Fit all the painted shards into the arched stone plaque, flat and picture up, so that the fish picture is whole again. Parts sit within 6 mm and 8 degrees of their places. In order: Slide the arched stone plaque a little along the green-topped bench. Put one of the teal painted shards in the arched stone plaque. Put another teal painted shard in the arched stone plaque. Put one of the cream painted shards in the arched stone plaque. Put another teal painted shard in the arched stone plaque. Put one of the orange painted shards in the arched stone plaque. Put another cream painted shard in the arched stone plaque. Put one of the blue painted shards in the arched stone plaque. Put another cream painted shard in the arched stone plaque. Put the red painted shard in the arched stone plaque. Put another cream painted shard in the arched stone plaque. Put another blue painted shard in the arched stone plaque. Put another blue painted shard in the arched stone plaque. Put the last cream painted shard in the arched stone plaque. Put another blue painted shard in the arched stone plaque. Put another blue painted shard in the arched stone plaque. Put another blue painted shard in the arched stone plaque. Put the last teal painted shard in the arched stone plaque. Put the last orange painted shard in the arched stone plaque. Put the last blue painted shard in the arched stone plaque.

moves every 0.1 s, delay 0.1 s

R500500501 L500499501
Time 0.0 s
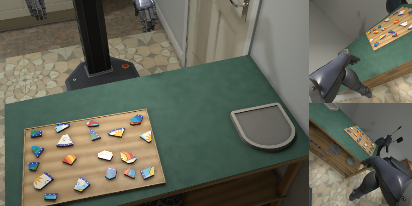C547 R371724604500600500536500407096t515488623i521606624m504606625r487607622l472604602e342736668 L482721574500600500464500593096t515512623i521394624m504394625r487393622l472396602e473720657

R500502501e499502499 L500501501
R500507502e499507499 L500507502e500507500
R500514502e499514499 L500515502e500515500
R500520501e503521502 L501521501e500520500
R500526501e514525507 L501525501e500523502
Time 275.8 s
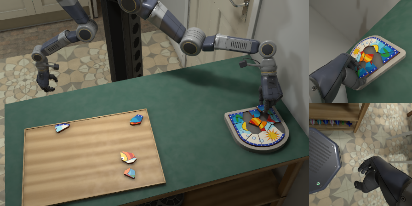C547 R354856620527583549460556428031t515523624i521570625m504570625r488570622l472573609e414762617 L605776502500600501486499599015t515473624i516432625m506455562r490458556l478458551e535735558

L499504501
L500503501t501493498i500507498r500499500
Lt500498500i500502500r500499500
Lt500501500i500499500r500501500
L499499501t500502500i501498500r500501500
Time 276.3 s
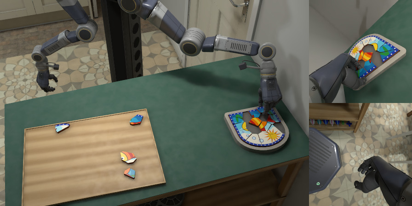C547 R354856620527583549460556428031t515523624i521570625m504570625r488570622l472573609e414762617 L605779502499600500486499599015t515473624i515431625m506455562r490457556l478458551e535735558

Lt500503500i501497500
Li500498500
Li500499500
hold
Li500501500
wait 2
L499496501
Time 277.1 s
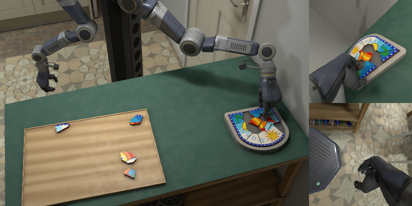C547 R354856620527583549460556428031t515523624i521570625m504570625r488570622l472573609e414762617 L605779502500600501486499599019t515476624i516429625m506455562r490458556l478458551e535735558

L499492501
L500490501t500502500i500499500m500501504r500500503l500501503
L499488500t500504500i500497500m500502507r500501504
L493488497t500504500i499496500m500502507r500503504l501502506
L486488493500502500500m500500507r500501506
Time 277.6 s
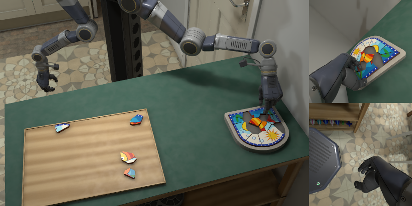C547 R354856620527583549460556428031t515523624i521570625m504570625r488570622l472573609e414762617 L604774502500600500486500599022t515479624i516427625m506456568r490459559l478459554e535735558

L473491487500504500500l500500503
L461494481499505500500m500500503l500500502
L452497476500507500500m500500502r500500502l500500502
L448498473500508500500
L447499472500507500500
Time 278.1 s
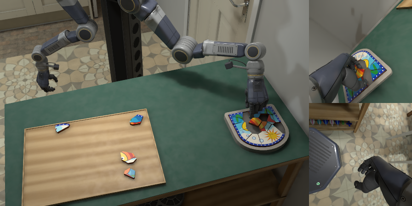C547 R354856620527583549460556428031t515523624i521570625m504570625r488570622l472573609e414762617 L586771492500600500496500600025t515481624i515425625m506457574r490460565l479461559e527744555

L447500473500507501500
L447499473500508501500
L446499473500508500500e483511496
L446499472499508500500
L447500473499508501500
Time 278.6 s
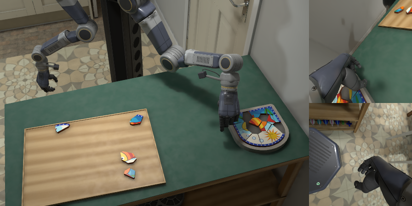C547 R354857620527583550460556428031t515523624i521570625m504570625r488570622l472573609e414762617 L556771476501600501510499600025t515481624i515425625m506456574r490460566l479461559e515752552

L447500473500508501500
L446499473500507500500
L446499473500507500500
L447499473499508500500
L447498472499508500500
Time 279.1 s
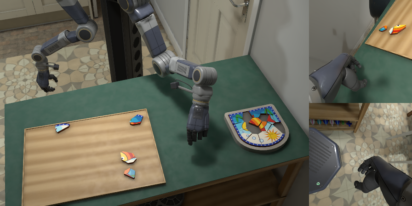C547 R354857620527583550460556428031t515523624i521570625m504570625r488570622l472573609e414762617 L527771461500600501524499597025t515481624i515425625m506456574r490460566l479461559e507755547

L446498472500508500500
L447499473500507501500
L447500473499507501500
L447500473499508500500
L447501473499508500500e489489480
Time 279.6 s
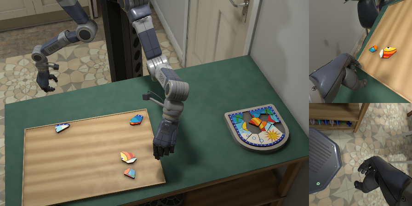C547 R354857620527583550460556428031t515523624i521570625m504570625r488570622l472573609e414762617 L498771445500600500538500593025t515481624i515425625m506456574r490460566l479461559e500753538

L450501474499507500500e489488480
L455502477499506500500
L466502484500504500500
L479501491500503501500
L490500496
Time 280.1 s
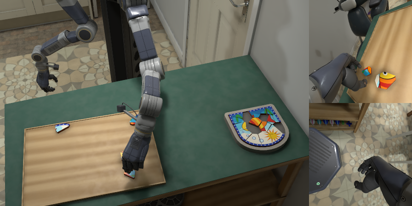C547 R354857620527583550460557428031t515523624i521570625m504570625r488570622l472573609e414762617 L475773433501600501548499588025t515481624i515425625m506456574r490460566l479461559e493747527

hold
L499499501499500500500
hold
hold
hold
hold
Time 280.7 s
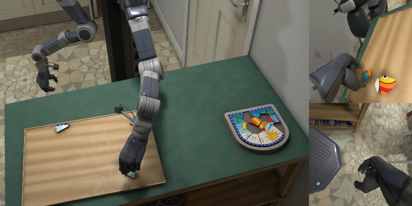C547 R354857620527583549460556428031t515523624i521570625m504570625r488570622l472573609e414762617 L473773432500600500549500587025t515481624i515425625m506456574r490460566l479461559e492746526

hold
hold
L501499502
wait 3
L500502501
L500505501
L500507501
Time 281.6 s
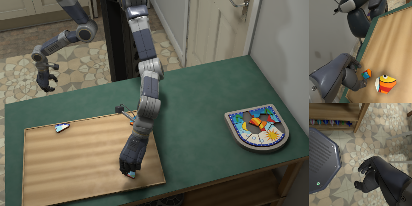C547 R354857620527583550460556428031t515523624i521570625m504570625r488570622l472573609e414762617 L474774432500600500549500587025t515481624i515425625m506456574r490460566l479461559e492746527

L500509501500500499500
L500512501
L499513501
L499510501
L500506501t500497500i500504500
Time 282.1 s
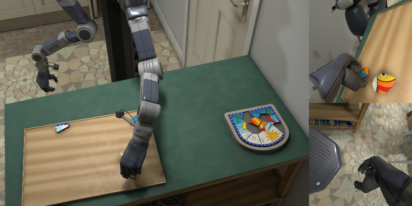C547 R354857620527583550460556428031t515523624i521570625m504570625r488570622l472573609e414762617 L474780432501600500549500587025t515481624i515425625m506456574r490460566l479461559e492748528

L500503501t500489500i500512500
Lt500492500i500509500
L499500502t500496500i501504499m500500499
Lt501493499i502507498m500500497r500500497l500500498
Lt501490497i502510497l501500497
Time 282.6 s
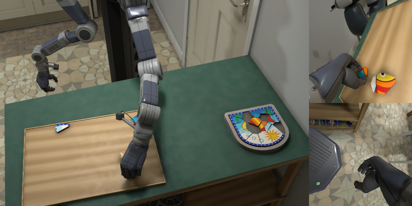C547 R354857620527583549460556428031t515523624i521570625m504570625r488570622l472573609e414762617 L474782432501600500549500587015t515474624i515432625m506456574r490460566l479461559e491748528

Lm500500497r500500497
L500499501t501490498i501510498m500500497r500500497l501499498
Lt501490498m500500497r500500497l500500498
L500498501m500500497r500500497l500500498
L500494501m500500497r500500497l500500498
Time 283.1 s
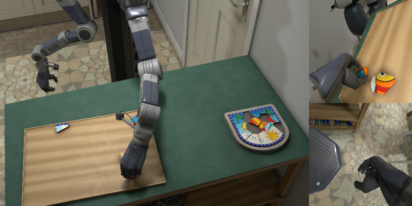C547 R354857620527583549460556428031t515523624i521570625m504570625r488570622l472573609e414762617 L474782432501600500549500587013t515473624i516433625m506456569r490460561l479460555e491748528

L500489501
L500484501m500500497r500499498l500499498
L501481502
L506481504500498500500
L514483508500495500500m500499498r499499499l500499499
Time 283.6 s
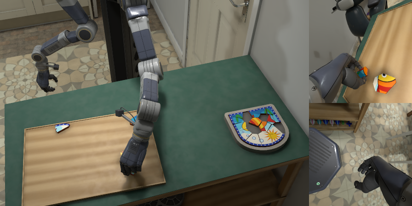C547 R354857620527583550460556428031t515523624i521570625m504570625r488570622l472573609e414762617 L474776432501600500549500587013t515473624i516433625m507456565r491459558l479459552e492747527

L529488515500489501500
L542493521500485501500
L551497526500482500500t502490498r500499499l500500499
L556498528501480500500
L558499528501479500500e512511522
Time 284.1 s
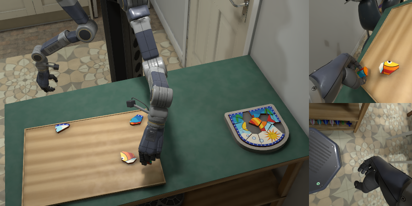C547 R354856620527583549460556428031t515523624i521570625m504570625r488570622l472573609e414762617 L492771440500600500529500596013t515473624i516433625m507455563r490458556l478458551e496752534

L558499528500479500500
L559499529500479499500
L559499529501479499500
L558499529501479500500
L558499529500479500500
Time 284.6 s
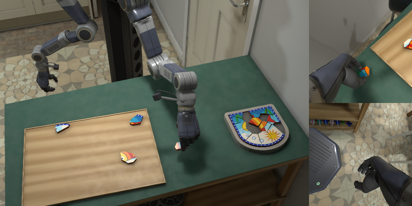C547 R354856620527583549460556428031t515523624i521570625m504570625r488570622l472573609e414762617 L524771455500600500489500599013t516472624i516433625m507455563r490458556l478458551e501757545

L558499529500479500500
L558499528500480499500
L558499528500480499500
L558499529500479500500e515495505
L558499529500479500500e517492504
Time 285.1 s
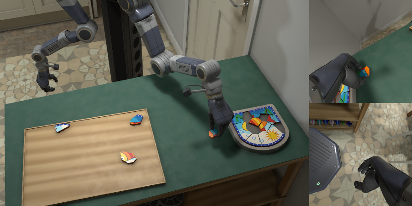C547 R354857620527583549460556428031t515523624i521570625m504570625r488570622l472573609e414762617 L556771470500600500452500588013t516472624i516433625m507455563r490458556l478458551e506757549

L559499529500479499500
L558500529500479499500
L557501528500479499500
L554501527500480499500
L549502524500482500500
